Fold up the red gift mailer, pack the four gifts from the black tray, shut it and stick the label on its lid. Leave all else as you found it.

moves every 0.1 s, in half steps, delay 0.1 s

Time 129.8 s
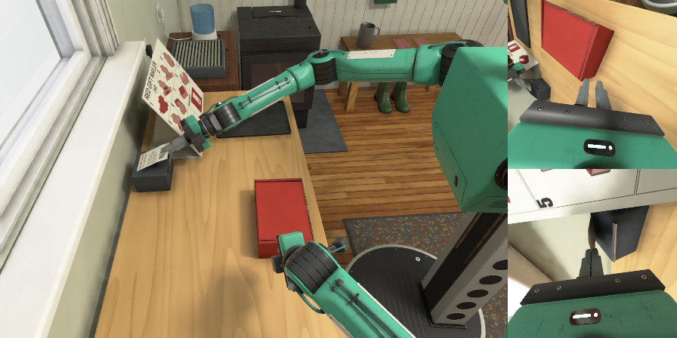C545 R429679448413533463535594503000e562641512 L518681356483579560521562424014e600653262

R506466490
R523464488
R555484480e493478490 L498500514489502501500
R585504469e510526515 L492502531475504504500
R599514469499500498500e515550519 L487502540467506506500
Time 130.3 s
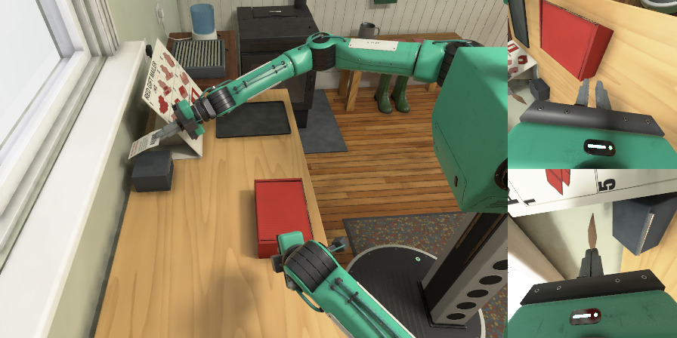C545 R429665447413533464534594503000e561629514 L517681356484580557521559422014e598654263

R603512469500500500500 L486500543464506505500
R604508466500500500500 L486500541464506505500
R604506466 L487500540464508505500
R606508465 L487500540464508505500
R607508467500500500500 L486500541464506505500
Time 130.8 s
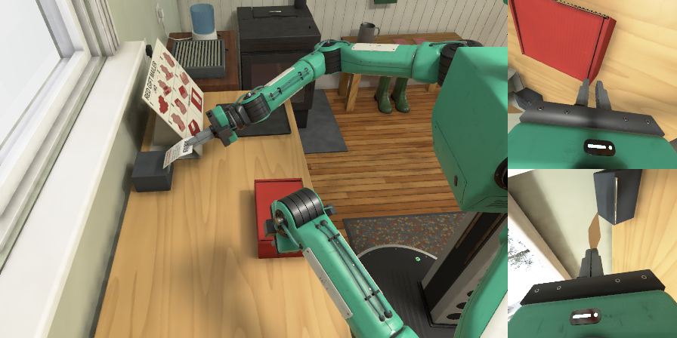C545 R455665439412533465534594503000e570641527 L513681368482594529513532406014e578653278

R605506468 L486500541464506505500
R603506469 L486498541464506505500
R603506469e506522499 L491498530474504502500
R604506466e504522495 L498498513489502501500
R605504463500500500500e502524490
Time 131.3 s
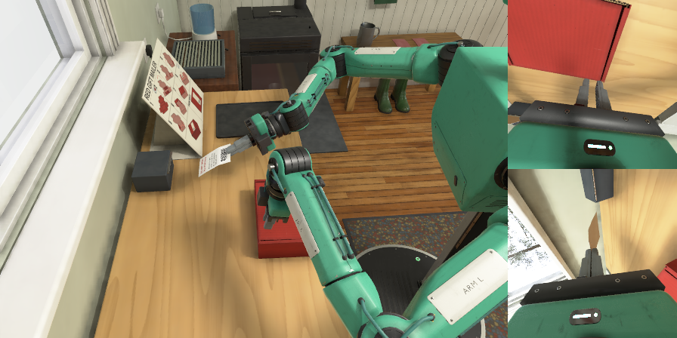C545 R483666431412533465534594502000e577648533 L509681379480598500507501400014e561649296

R605504463e501526488
R600508463e497528481 L504502500500500500500
R597514461e493532474 L503502501
R587518455e489534465
R576522447
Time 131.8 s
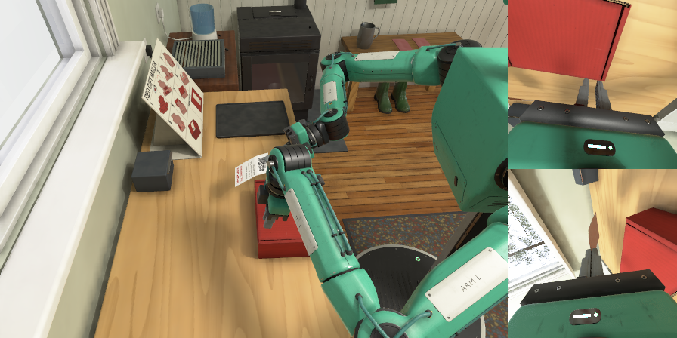C545 R511667421412533465534594502000e579655531 L509681379479598499506500400014e561649297

R567526442
R564530442
R548522457
R524510481
hold
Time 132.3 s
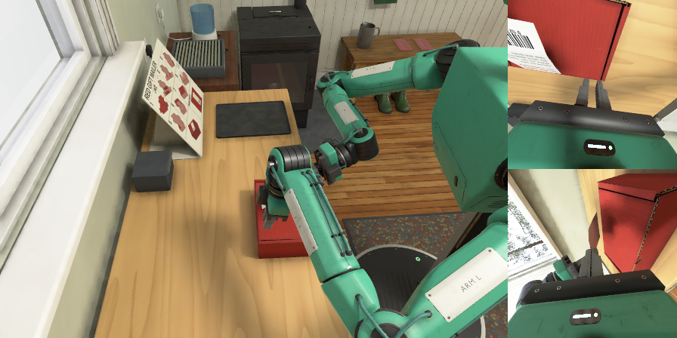C545 R527673408412533465534594502000e575667517 L508681378479598499506500400014e561649297

hold
hold
hold
hold
R504500498
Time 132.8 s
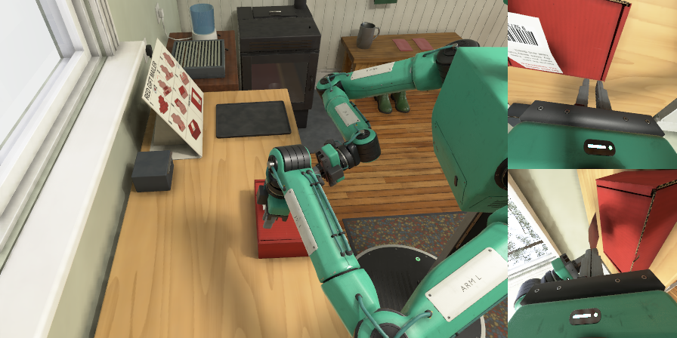C545 R528674407412533465534594502000e575667517 L508681378479598499506500400014e561649297

hold
R504500500
R504500500
hold
R504504498 L502500508500500500521
R508520498500502500500 L502502535
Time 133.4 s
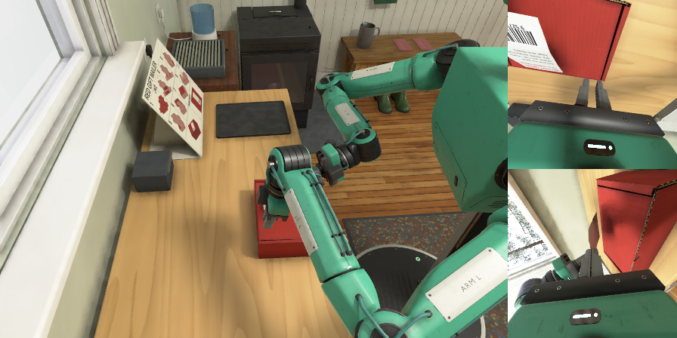C545 R528673407412533465534594502000e575667517 L508681378479598499507500400014e561649297

R511534499e508510503 L504502559
R512536501e508508507 L505502570
R510534502 L503504571
R509534500 L504508563501502502500
R511534499 L504512555e481504555
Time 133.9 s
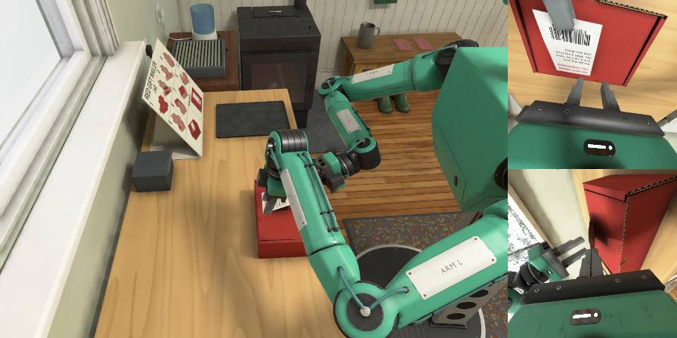C545 R530681407412533466534594502000e577671517 L508682395479598499506500400035e555650309

R511532499 L506522542e487506545
R508526498 L506528529500500500500
R506518499 L505528518
L503526510
L505524504
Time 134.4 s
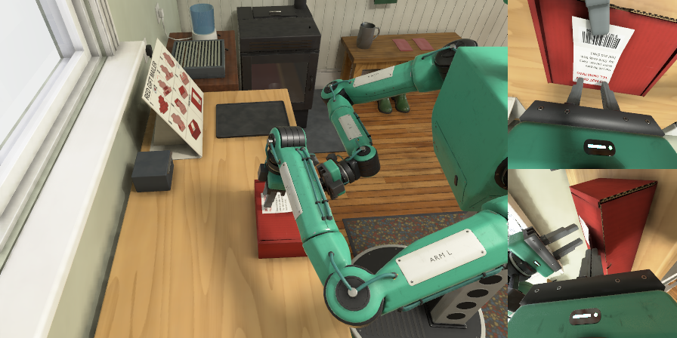C545 R531688407412533466535594502000e581675517 L509687403479598499506500400035e553652318

L505520502
L503512501
hold
hold
R504500498500500500514
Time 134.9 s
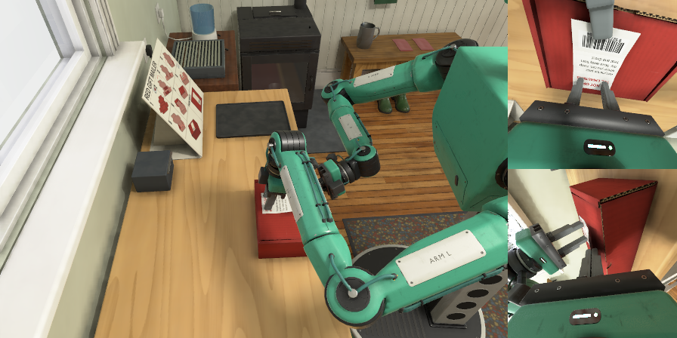C545 R531688407412533466534594502000e581674517 L509691404479598499506500400035e554654318

R504498498500500500512
R504498498
R508498498
R528498497
R548502493 L503508501
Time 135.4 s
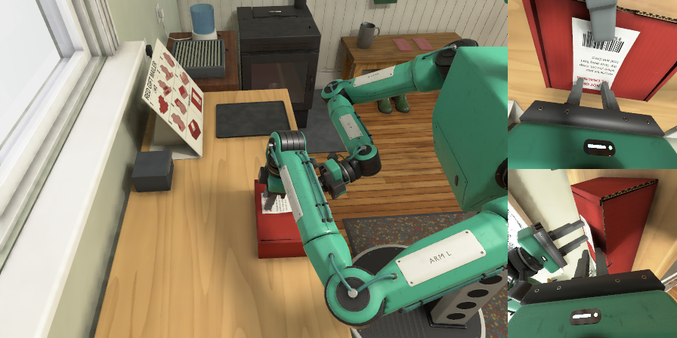C545 R532687407412533466534594501012e581674517 L509691404479598499506500400035e554654318

R550512492e503512494
R539524493
R522542495
R508556498 L504508500
R495546498 L519508501
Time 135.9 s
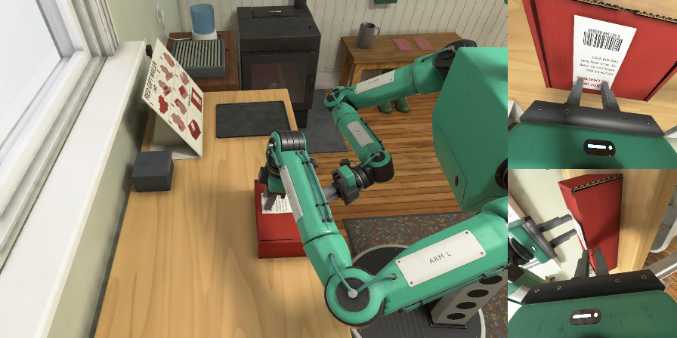C545 R542694405412533466535594502012e584680515 L509691404479598499506500400035e554655318

R487526498 L535510502
R493510499 L544510502
R496508500 L548510502
L547510503
L547510503
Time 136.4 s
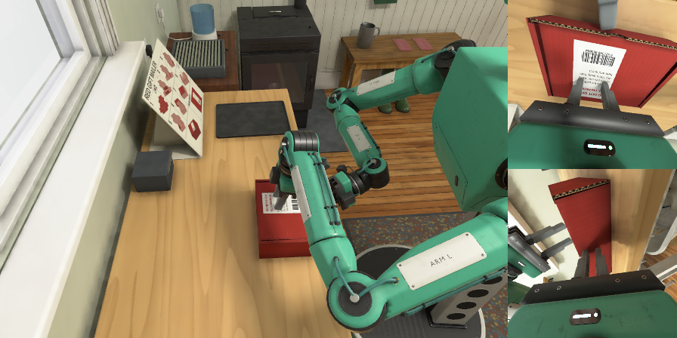C545 R540698405412533466534594501012e586682516 L518691404478598499506500400035e555656317

L545508504e502506504
L547508503
L548508502
L547508503e499498498
L547508503e494482497
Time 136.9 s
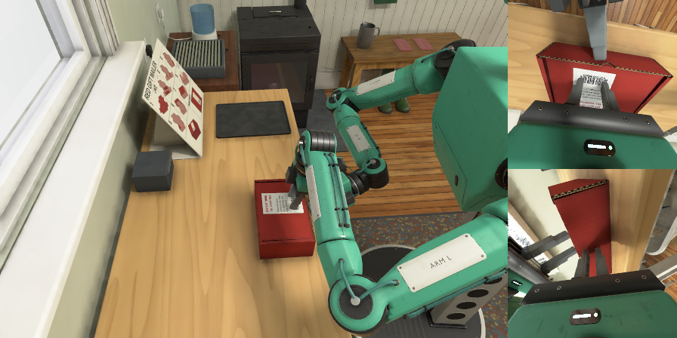C545 R540698406412533466534594501012e586682516 L528692405478598499505500400035e556658316

L541508501e496490497
L530508500e500502500
hold
L507506501
hold
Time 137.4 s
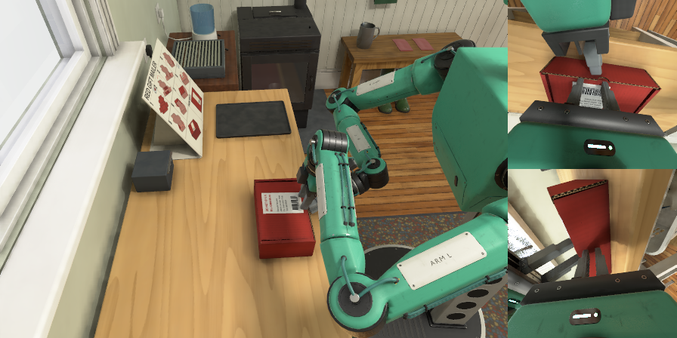C545 R540699406412533466535594502012e586682516 L535692405478598499506500400035e555655315

hold
R516490518500498500538e497476524 L506474499501500497535e488464499
R528476542499496498500 L508442494e480434492
R524466559495488496500 L509432470500500500500e489422470
R513462568491478491500 L516444444e507440444
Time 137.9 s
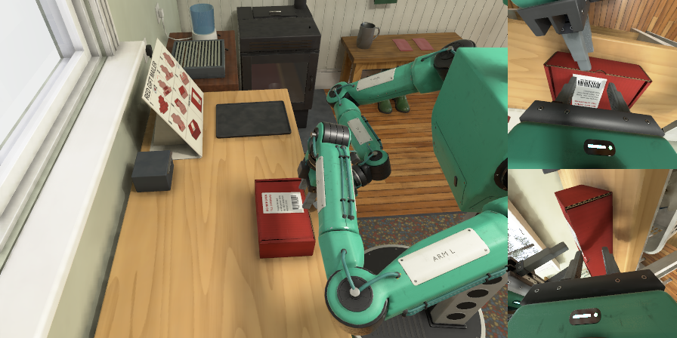C545 R543695412413534463536593502048e587679521 L535684404479598499506500400069e553648314

R504460572488472490500 L517448425e522464434
R503458575487470489500 L519452416e532476427
R506458576488470486500 L519454411e539480423
R505456579487470489500 L519454411e544478420
R505456579487472489500 L520454413e547476426
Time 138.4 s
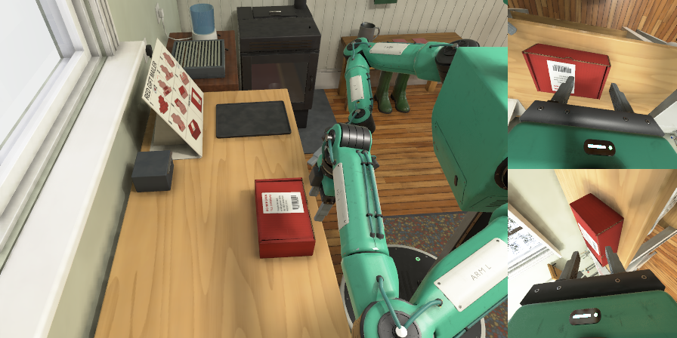C545 R544683433430537439545589502050e604652553 L540670382479598499506501400070e559635294

R505458574489474488500 L518456418
R503474544492484493500 L512474449
R500492513 L504492482
R500506500500498500500
hold
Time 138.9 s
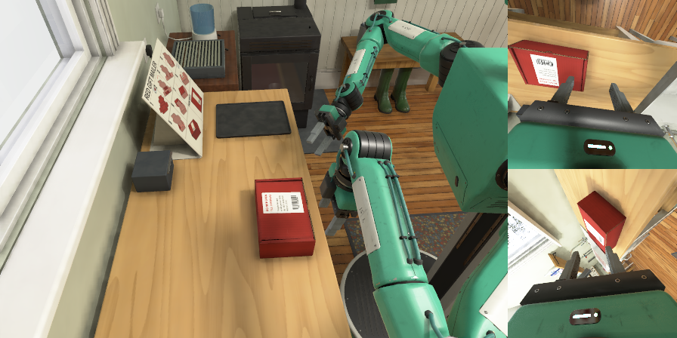C545 R544675445443536426550586503050e621632565 L542662368479598499506501400070e570630279

hold
hold
hold
hold
R504506498 L504500498
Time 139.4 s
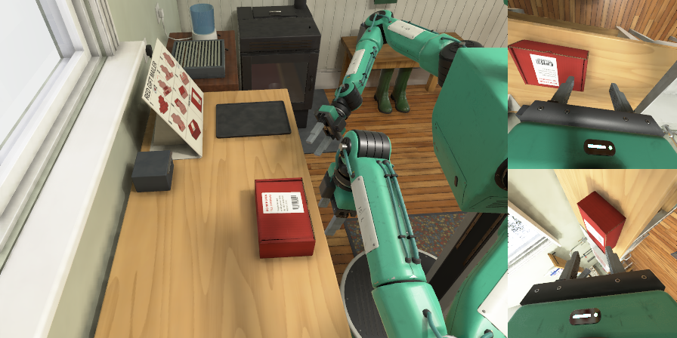C545 R544675445443536426550587503050e621632565 L542663368479598499506500400070e569630279

hold
hold
hold
hold
hold
